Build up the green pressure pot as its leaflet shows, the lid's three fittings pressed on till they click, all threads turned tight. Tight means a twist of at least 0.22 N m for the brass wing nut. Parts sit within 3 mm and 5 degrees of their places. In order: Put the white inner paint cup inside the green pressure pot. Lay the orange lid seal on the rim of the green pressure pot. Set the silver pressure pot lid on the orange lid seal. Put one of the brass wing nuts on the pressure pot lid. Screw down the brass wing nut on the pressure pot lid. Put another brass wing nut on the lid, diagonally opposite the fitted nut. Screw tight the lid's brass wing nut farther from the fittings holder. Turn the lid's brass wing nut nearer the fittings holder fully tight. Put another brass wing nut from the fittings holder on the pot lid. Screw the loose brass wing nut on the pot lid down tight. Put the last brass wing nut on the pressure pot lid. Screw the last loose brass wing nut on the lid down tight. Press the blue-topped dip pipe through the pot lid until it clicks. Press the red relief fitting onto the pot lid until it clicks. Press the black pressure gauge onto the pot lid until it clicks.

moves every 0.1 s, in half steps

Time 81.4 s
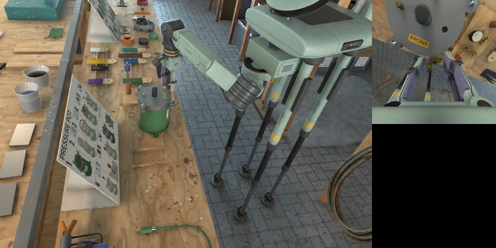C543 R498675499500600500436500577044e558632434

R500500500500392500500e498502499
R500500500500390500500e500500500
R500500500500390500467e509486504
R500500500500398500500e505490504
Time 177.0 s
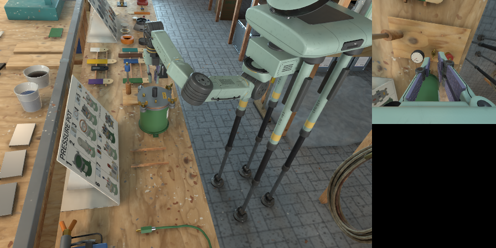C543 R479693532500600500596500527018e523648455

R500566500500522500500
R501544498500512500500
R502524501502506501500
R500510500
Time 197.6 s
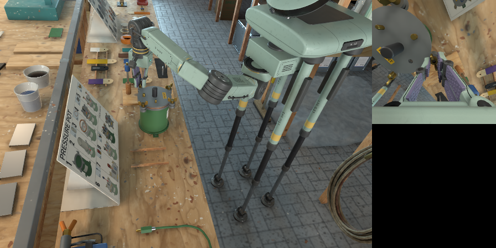C543 R468675498500600500406500535016e537638445

R501500498500610500500
R501500498500612500500e496508499
R501500498500610500500
R499500497500610500500e502496501
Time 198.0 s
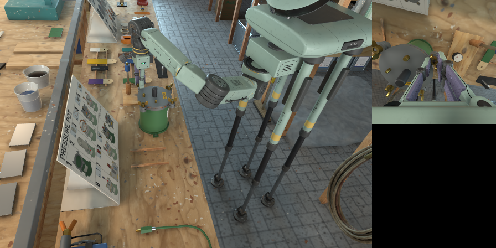C543 R468675498500600500463500593015e535642444

R499500497500610500500e504494500
R498500499500608500500
R500500500500612500500e500500500
R500500500500610500500
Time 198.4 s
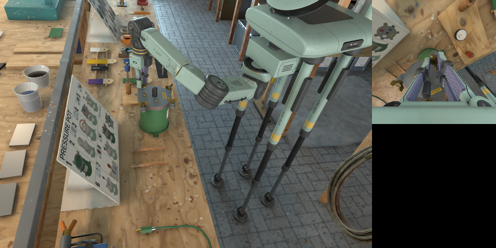C543 R468675498500600500554500584015e535642444

R499500502500608500500e502496501
R499500502500608500500e501492503
R499500502500608500500
R499500502501610498500e499500502
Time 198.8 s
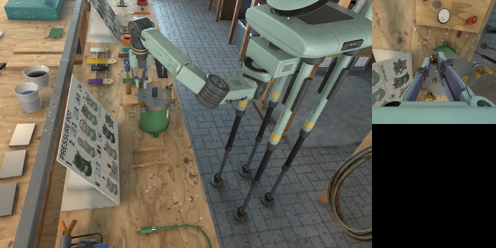C543 R467675498499600500598501518015e535642445

R501500503501610498500
R501500503500612500500e498506499
R501500503500610500500e503496499
R501500503501610498500
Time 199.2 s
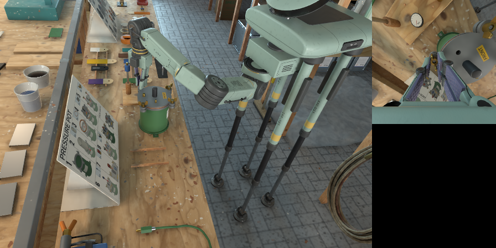C543 R467675498500600500579500439015e535642445

R501500503501610498500e502494501
R504500501501610498500e504494500
R504500501500610500500
R504500501500608500500e500502500
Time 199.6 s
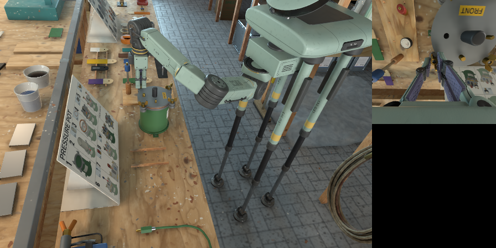C543 R467675498500600500508500400015e534643445

R504500501501612498500e500498500
R502500501501604498500
R502498501501564498500
hold
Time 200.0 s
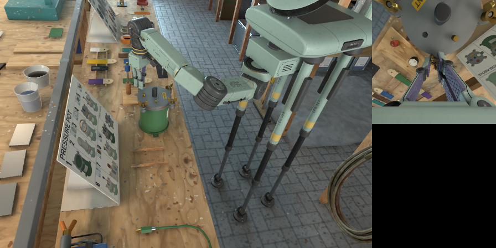C543 R467675498500600500443500418015e534644445

hold
R502498501500500500500
R502498501500500500529
R502498501500498500500
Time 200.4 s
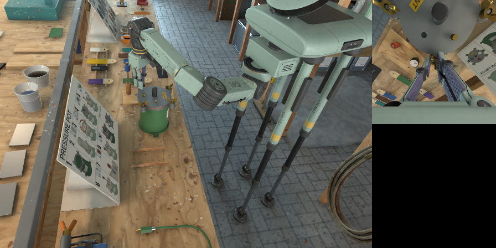C543 R468675498500600500441500419016e534644445

R502500501500492500500
R500500500500480500500
R500500500500464500500
R500500500500434500500
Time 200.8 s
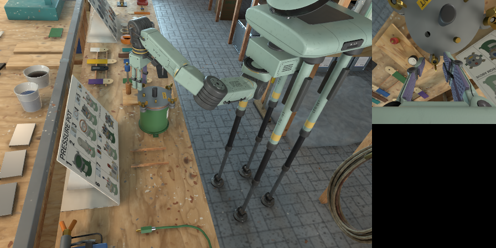C543 R468675498500600500455500411044e534643445

R500500500500408500500
R498500499500394500500
R499500497500390500500e518466505
R500500500500390500500
